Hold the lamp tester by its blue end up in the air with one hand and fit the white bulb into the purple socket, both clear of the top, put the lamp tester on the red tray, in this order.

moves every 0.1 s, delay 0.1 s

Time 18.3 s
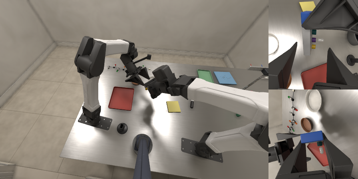C556 R531629353473576559542565436041 L516627355555564446454469417072

R495495505 L501507499497497502500
R496494504503499500500 L501504500
hold
hold
hold
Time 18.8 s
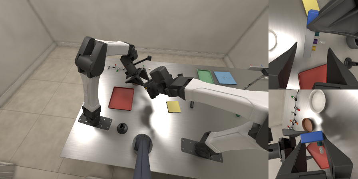C556 R530629354475575561547565440041 L516630355555564446459464416072

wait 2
L504504494496499501500
L507506488493498502500
L508508487493498502500
L507507491496499501492
L506506493
L505504495
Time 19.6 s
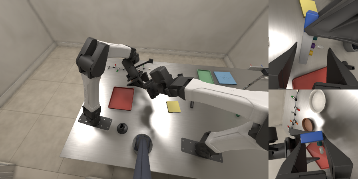C556 R530629354475575561547565440041 L519632351554561442461457418072

L503503496
hold
hold
L500498499500500499480
hold
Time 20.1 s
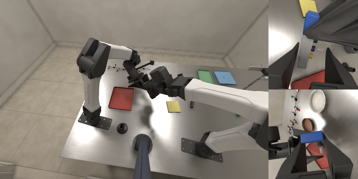C556 R530629354475575561547565440041 L520634350554561442462457419064

hold
hold
L501498499
L501498499500500499507
L501498498501501498500
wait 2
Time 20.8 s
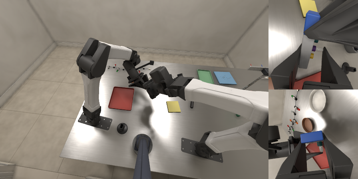C556 R530629354475575561547565440041 L520634350555561442461458418047

hold
L501498499500501499519
hold
hold
hold
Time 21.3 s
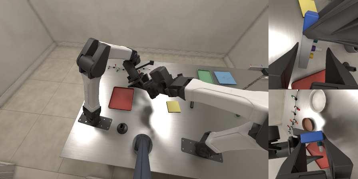C556 R530629354475575561547565440041 L519634350554561442460458419066

L499496502
L494490507
R492495502502502504500 L488483513503500499500
R482495500500505508500 L480478520507500499500
R474496497498509513500 L474477522514500500500
R469496495495511517500 L470477520522500500500
